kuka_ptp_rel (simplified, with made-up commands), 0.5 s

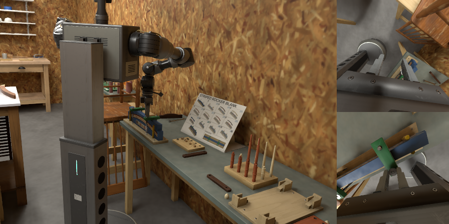R joints 80 14 -116 119 -70 -22 66, 354 -121 155, 0 -1 -100, -79 -61 0, 22. L joints 106 46 -117 121 -71 2 53, 448 316 307, 0 0 -100, 95 -32 0, 48. Torso joints 895. Base. Camera -1223 -902 667, 89 36 -27, 39 -92 5

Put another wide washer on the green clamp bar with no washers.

R: PTP_REL {A1 -0.90, A2 0.05, A3 -0.32, A4 -1.06, A5 0.51, A6 -0.66, A7 -1.10}
R: GRIP(0.0)
